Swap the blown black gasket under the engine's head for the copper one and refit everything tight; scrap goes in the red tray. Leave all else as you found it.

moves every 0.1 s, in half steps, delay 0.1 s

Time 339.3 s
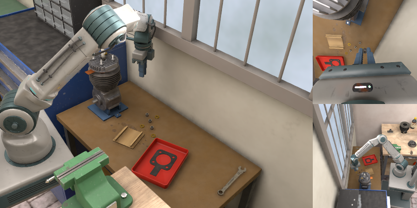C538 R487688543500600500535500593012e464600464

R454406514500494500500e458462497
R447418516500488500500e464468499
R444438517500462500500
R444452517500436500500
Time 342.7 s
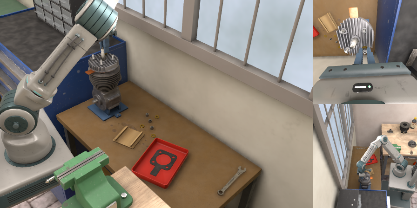C538 R448670555500600500429500570012e458596469

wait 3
R501500498498546499500
R501502498498590499500
R498502499499614497500
R498502499498616499500
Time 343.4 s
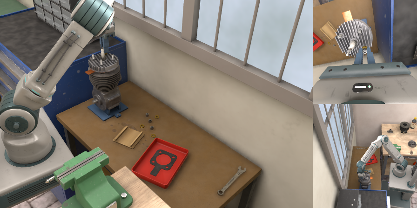C538 R448670555500600500453500588012e454592469

R498502499498616499500e454470508
R500502500498616499500
R500502500497616501500
R500502500497616501500
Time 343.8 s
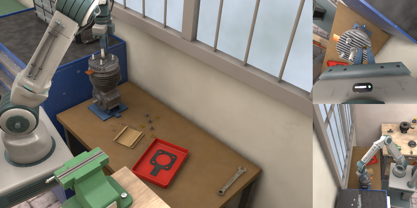C538 R448670555500600500522500598012e444586471

R500502500498616499500
R499502502500616500500
R499502502499616502500e470490510
R499502502499614502500
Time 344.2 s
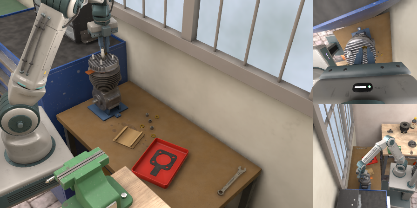C538 R448670555501600500586499551012e435581473

R499502502499614502500
R499502502499616502500
R499502502499616502500
R501502503499616502500
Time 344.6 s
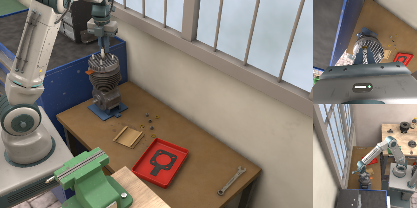C538 R448670555501600500593500463012e429579475

R501502503499616502500e486496509
R501502503499616502500
R501502503499616502500
R501502503499616502500
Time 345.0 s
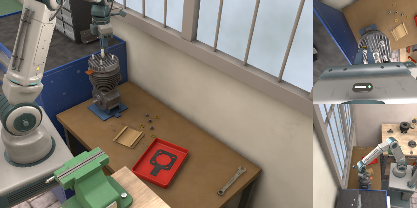C538 R448670555501600500536500407012e424578477

R501502503499616502500
R502502501500616500500
R502502501500614500500
R502502501499614502500
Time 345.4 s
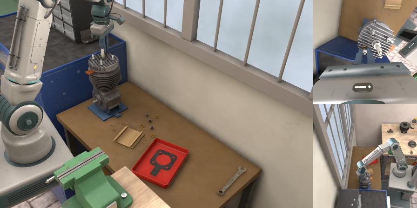C538 R448670555501600500457500410012e420577478

R502502501499616502500
R502502501499610502510e493500506
R502502501500570500500
R502502501500528500500
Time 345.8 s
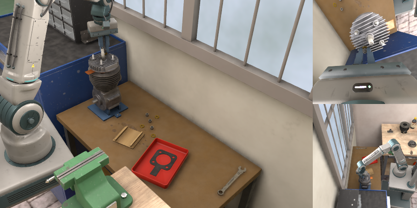C538 R448670555500600500405500468020e417577480

hold
R498500499500492500500
R500500500500454500500
R500500500500412500500
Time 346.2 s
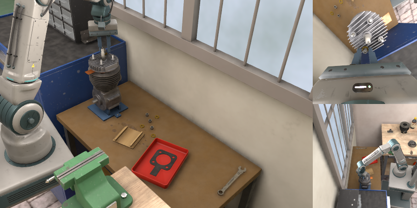C538 R448670555501600500402501479022e417577480

R500498500500388500500
R501500498500384500500
R501500498500384500500
R498500499500384500500
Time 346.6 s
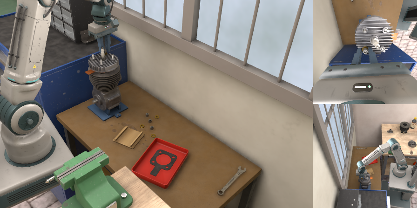C538 R448670555500600500431500428022e420577479

R500498500500382500500e523504490
R500498500500382500500
R503500499502384501500
R498500499502384501500
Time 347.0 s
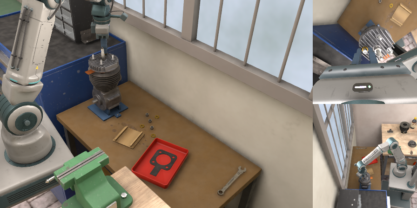C538 R448670555500600499516499401022e424578477

R498500499501384498500
R500500500501384498500
R500500500500384500500e530508490
R500500500500384500500
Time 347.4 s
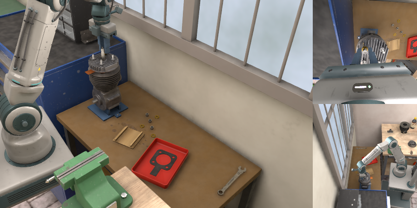C538 R448670555501600500583499444022e427579476

R501500498500384500500
R500500500500382500500
R500500500500382500500
R500500500502384501500e537516487
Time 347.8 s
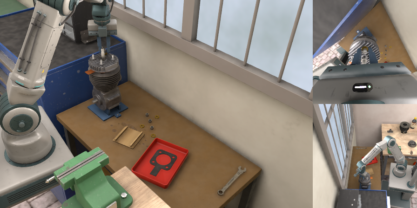C538 R448670555500600500597500523022e434581474

R499500497502384501500
R501498498500384500500
R500498500501384498500
R500500500500384500500e549528491
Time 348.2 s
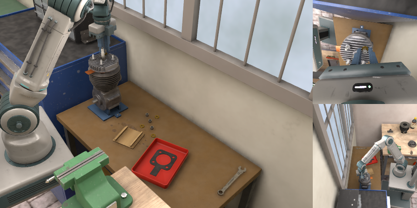C538 R448670555500600500549500587022e441584471

R501500498500384500500
R501500498502384501500
R498500499502384501500
R498500499500390500500
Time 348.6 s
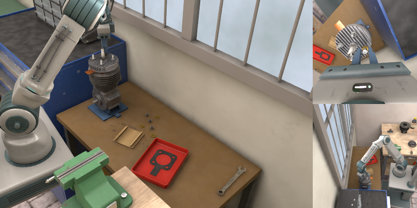C538 R448670555500600500470500595022e451590469

R502500501500428500500
hold
hold
R500500500500500500478
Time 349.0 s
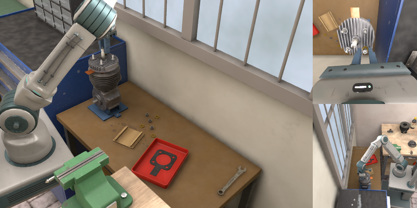C538 R448670555500600500426500568022e457595469

hold
hold
hold
hold
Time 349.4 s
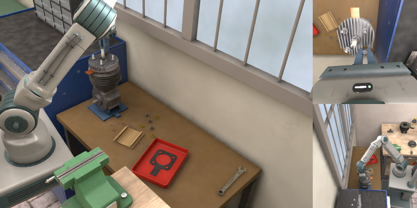C538 R448670555500600500426500567012e457595469

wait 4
R501502498
hold
hold
R501502498500546500500e487488501
R501502498500592500500
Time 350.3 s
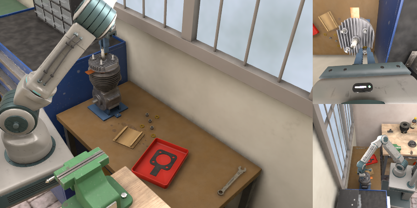C538 R448670555500600500426500568012e457595469

R501502498498616499500
R501502498498618499500
R501502498498618499500
R501502498497618501500e456474509
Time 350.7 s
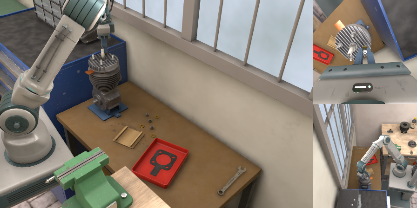C538 R448670555500600500478500597012e449588470

R501502498497618501500
R501502498497618501500
R501502498498618499500
R501502498497618501500e466486510
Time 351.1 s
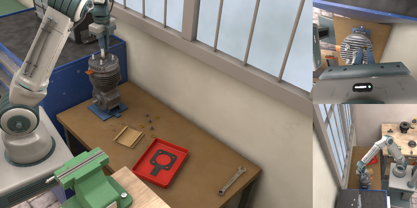C538 R448670555500600500556500583012e439583472

R501504498499618502500
R501504498497618501500
R501504498497618501500
R501504498499616502500
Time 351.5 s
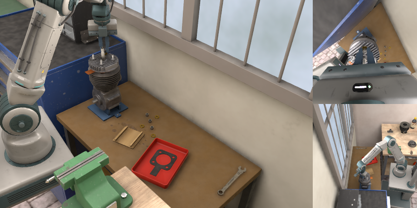C538 R448670555501600500600499504012e432580474

R501504498499616502500
R501504498499616502500e482496508
R501504498499618502500
R501504498499618502500
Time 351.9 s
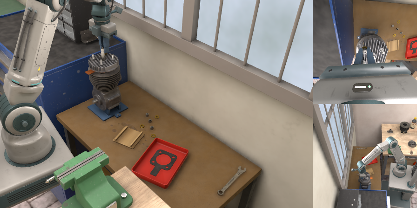C538 R448670555501600500572500430012e426579476

R500504500499618502500
R500504500499616502500
R500504500499616502500
R500504500499618502500
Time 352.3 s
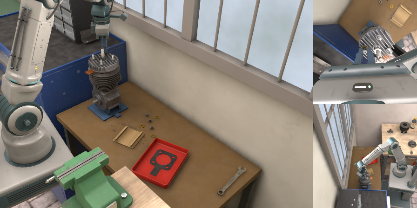C538 R448670555501600500497500400012e422578478

R500504500499618502500
R500504500499616502500
R500504500499616502500e492500505
R500504500499610502510
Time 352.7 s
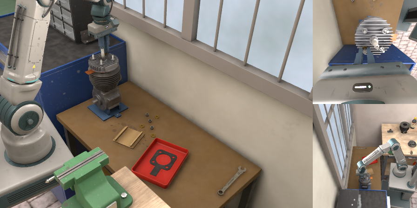C538 R448670555501600500432501427012e418577479

R500504500499572502500
R500502500500522500500
R500498500500458500500
R500498500500412500500
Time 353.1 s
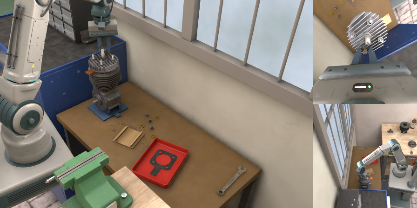C538 R448670555500600500402500479022e417577480

R500500500502388501500
R500500500502382501500
R500500500500382500500
R500500500500382500500e523504492
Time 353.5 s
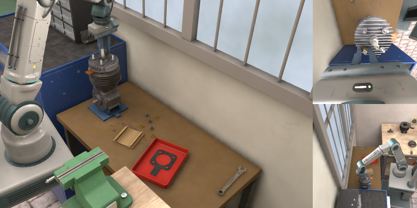C538 R448670555500600500439500421022e419577479

R500500500500382500500
R501500498500384500500
R500500500503384499500
R500500500502382501500
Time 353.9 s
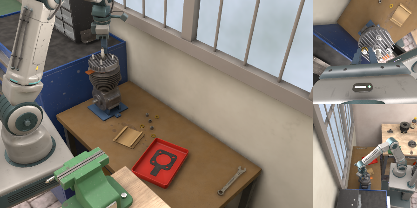C538 R448670555500600499507499400022e424578477

R500500500500382500500
R500500500500382500500e527506491
R498500499501382498500
R501500498500384500500
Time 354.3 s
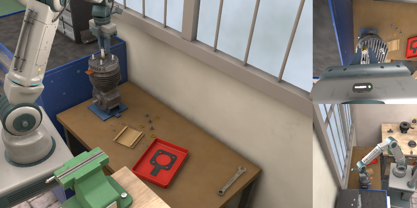C538 R448670555500600500584500446022e428579476

R500500500500384500500
R499500502500382500500e535512488
R500500500502382501500
R501500498502382501500
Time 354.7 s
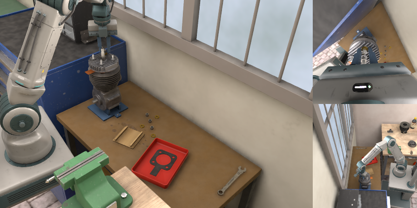C538 R448670555500600500597500525022e434581474

R501500498500384500500
R498500499501384498500
R500500500500384500500e547526490
R500500500500382500500
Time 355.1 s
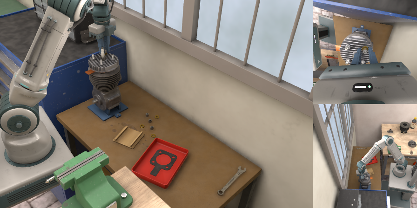C538 R448670555500600500547500588022e441584471

R502500501502382501500
R500500500502382501500
R499500497500384500500
R500500500500390500500e547538495
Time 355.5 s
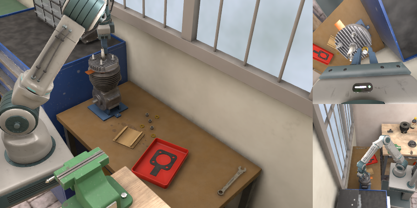C538 R448670555500600500467500594022e451590470

R500500500500428500500
hold
hold
R498500499500500500478
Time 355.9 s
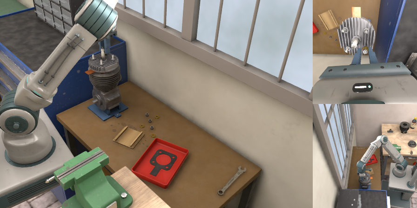C538 R448670555500600500424501565022e457596469

hold
hold
hold
hold
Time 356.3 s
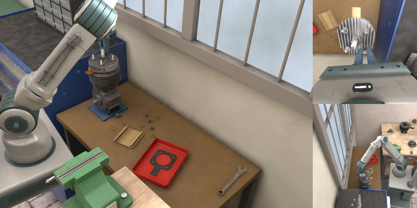C538 R448670555500600500424501565012e457595469

hold
R501500498500546500500
R500500500500592500500
R500500500500616500500
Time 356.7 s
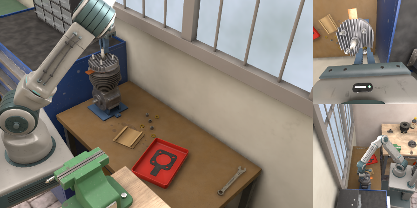C538 R448670555500600500431500572012e456594469

R501500498500618500500e455466506
R501500498498618499500
R501500498498618499500
R501500498498618499500
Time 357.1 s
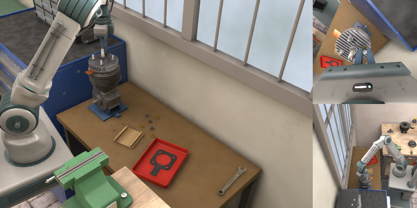C538 R448670555500600500506500600012e447587470

R501502498497618501500
R501502498497618501500
R501502498497618501500e466486510
R501502498497618501500
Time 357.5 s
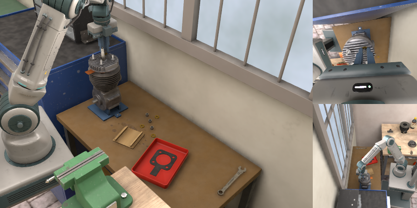C538 R448670555500600500577499563012e437582473

R501502498499618502500
R501502498499618502500
R501502498497616501500
R499502497497616501500
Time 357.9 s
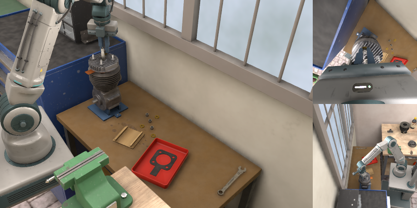C538 R448670555501600500597499475012e430580475

R499502497499618502500e483496506
R499502497499618502500
R499502497499618502500
R499502497499616502500
